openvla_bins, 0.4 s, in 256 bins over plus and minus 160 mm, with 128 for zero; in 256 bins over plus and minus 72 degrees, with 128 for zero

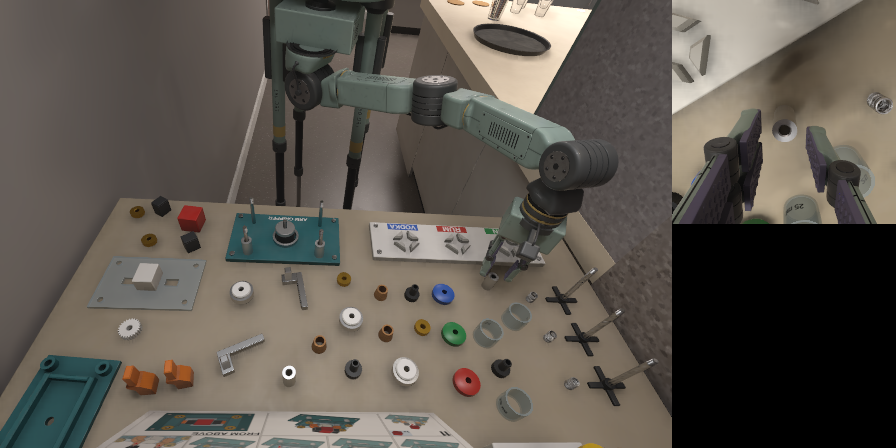R 315 84 656, -9 68 73, 87 41 -27, 32. Base. Camera 571, 9 -68 -73

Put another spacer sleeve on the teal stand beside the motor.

126 143 143 128 128 128 69 128 128 128
